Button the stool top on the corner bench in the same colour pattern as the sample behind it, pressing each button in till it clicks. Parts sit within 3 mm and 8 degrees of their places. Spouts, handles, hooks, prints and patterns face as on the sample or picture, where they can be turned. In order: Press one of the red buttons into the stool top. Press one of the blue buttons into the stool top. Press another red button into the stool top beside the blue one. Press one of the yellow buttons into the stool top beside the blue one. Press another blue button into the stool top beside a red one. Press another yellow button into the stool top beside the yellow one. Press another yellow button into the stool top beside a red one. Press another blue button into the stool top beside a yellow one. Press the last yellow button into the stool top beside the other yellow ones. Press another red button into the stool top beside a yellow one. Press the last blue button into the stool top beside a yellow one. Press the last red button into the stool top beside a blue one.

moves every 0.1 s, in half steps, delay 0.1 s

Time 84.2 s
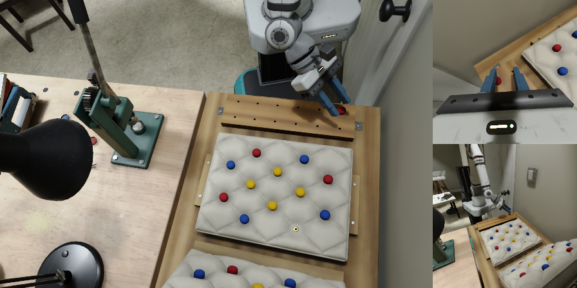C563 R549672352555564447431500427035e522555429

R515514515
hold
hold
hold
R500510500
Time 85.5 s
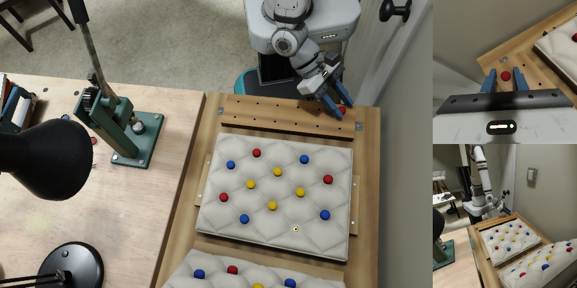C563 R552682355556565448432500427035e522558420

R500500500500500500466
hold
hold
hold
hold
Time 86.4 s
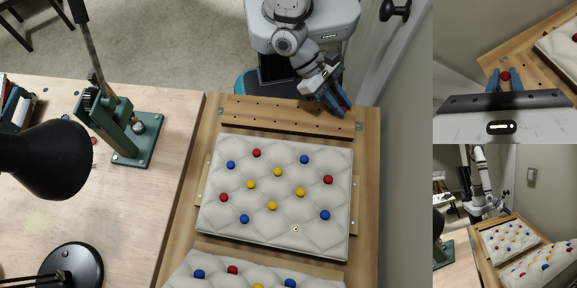C563 R552681355556565448432500427021e522557422

R491432487
R476434464500504500500
R460454436500512500500
R445478413500518500500
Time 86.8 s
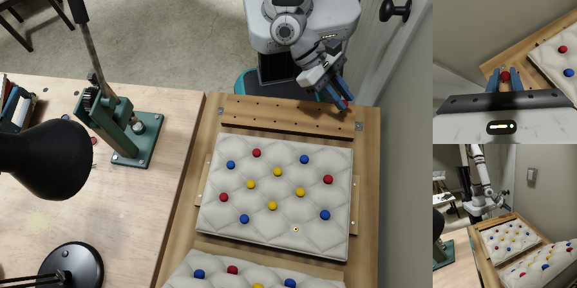C563 R549668350555565447430500428021e522554432

R441492403498518500500
R439496403498518500500
R439500405500518500500
R439502405500520500500
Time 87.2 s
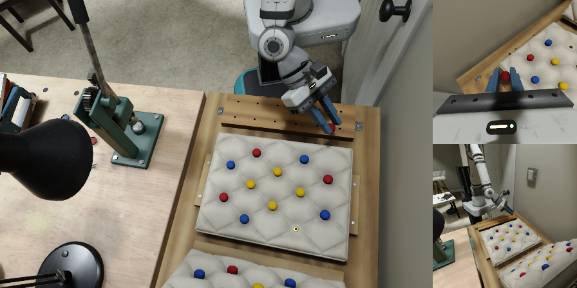C563 R536666330548565440422500438021e518558421

R439504405498520500500
R439504405498520502500
R439506405498518502500
R441504407500518500500
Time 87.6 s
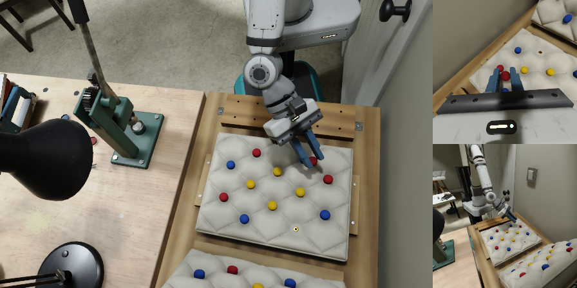C563 R524667310539565434414500449021e514564410

R443504413500518500500
R451504426498516500500
R463502445498512500500
R477500466
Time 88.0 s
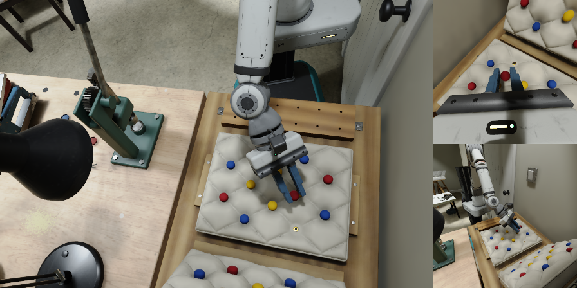C563 R514668295532564431409500458021e511569403

hold
hold
hold
hold
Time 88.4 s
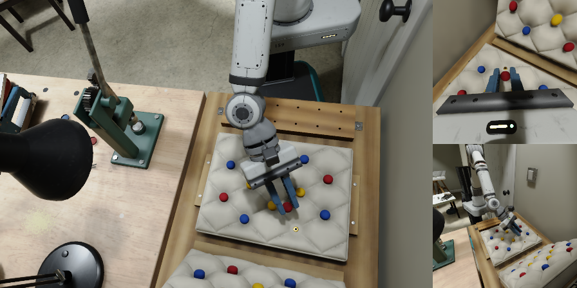C563 R511668290530564430408500460021e510571400

R507502485
R513504471
R518512458
R518518456
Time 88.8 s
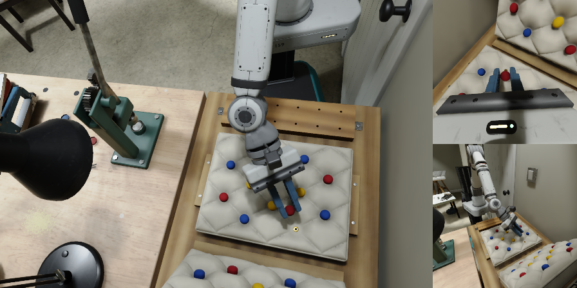C563 R513669286531564430408500460021e511574397

R513524471
R507528487
R502526498
R500522500
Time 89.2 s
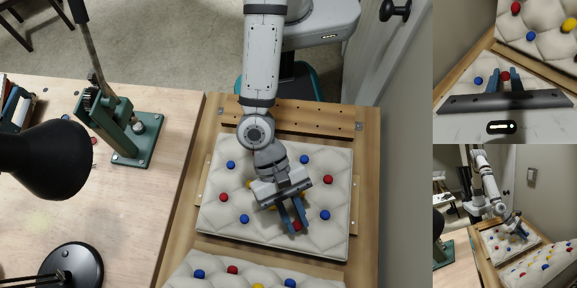C563 R515674281531564430408500460021e511578392

R500524500
R500526502
R500528502
R500526502
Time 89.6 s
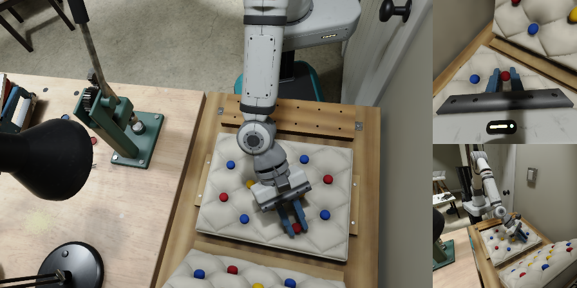C563 R515679281531564430408500460021e511580390

R500520502
R500520502
hold
hold
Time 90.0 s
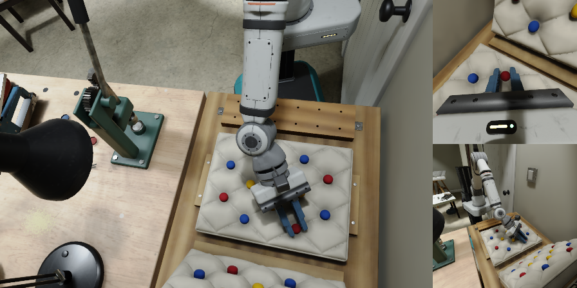C563 R515679281531563428408500460021e511581389

R500510500
R500502500504502502510
R500500500504502502505
R500498500
hold
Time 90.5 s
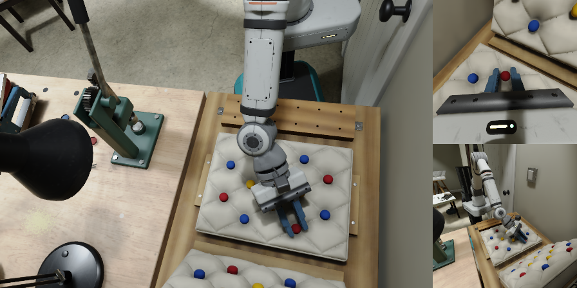C563 R515680281530564429408500461026e511580390

R502498500
R500486500
R498470502500500500535
R495448511
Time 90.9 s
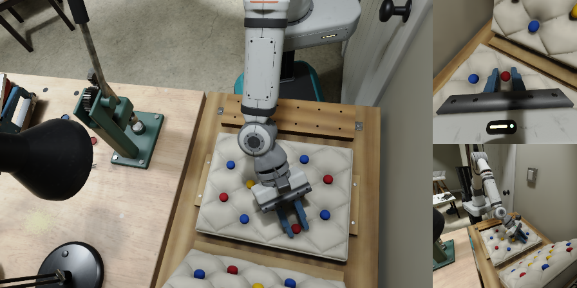C563 R515678281530564430408500461026e511579391

R492432519
R485420534
R480420544
R479428550
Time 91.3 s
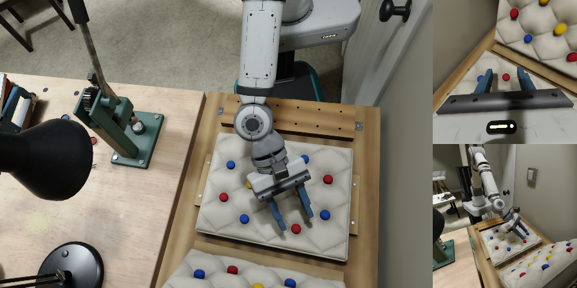C563 R513663286530564429408500461059e512570402

R481438550
R482456542
R487470531
R493486515
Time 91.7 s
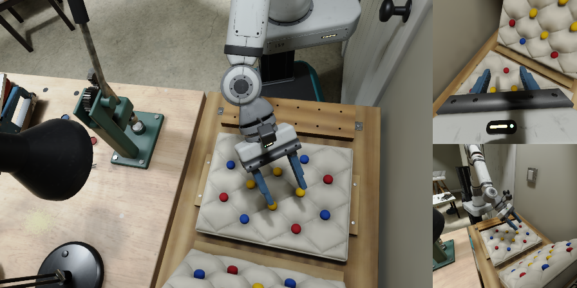C563 R509652296530564429408500461061e512563412

hold
R500500500
hold
hold
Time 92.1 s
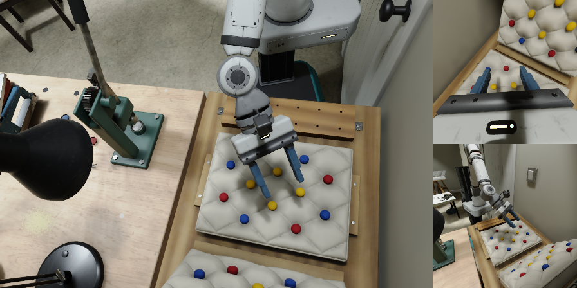C563 R508651297530564430408500461061e512563413

hold
hold
hold
hold
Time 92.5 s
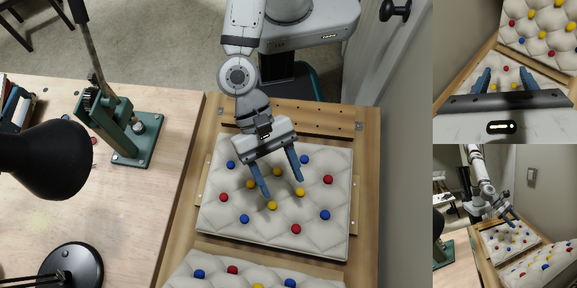C563 R508650297530564430408500461061e512563413

hold
hold
hold
hold
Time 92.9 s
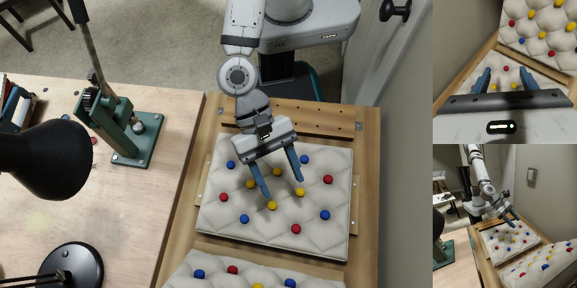C563 R508650297530564430408500461061e512563413

done
